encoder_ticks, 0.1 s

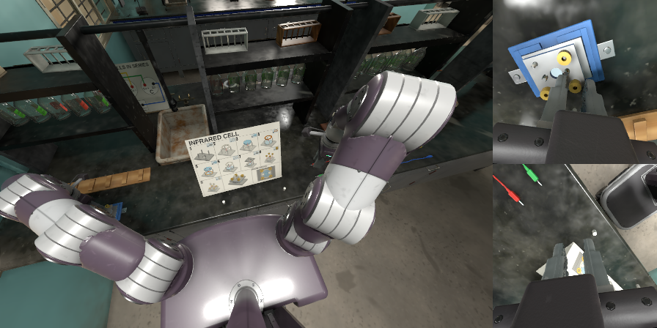R joints 40 -1 26 114 0 41 79, 292 -383 233, 1 0 -100, -87 49 -1, 24. L joints 49 58 19 55 0 49 102, 399 585 55, -1 -1 -100, 48 88 -1, 23. Torso joints 804. Base. Camera 9 -16 786, 52 -13 -84, -24 -97 0
2508,2034,2343,3340,2051,2517,2947,24,2609,2711,2261,2669,2045,2607,3212,23,804,0,0,2048

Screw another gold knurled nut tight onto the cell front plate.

2508,2034,2343,3340,2051,2517,2947,24,2609,2708,2263,2672,2047,2601,3540,23,804,0,0,2048
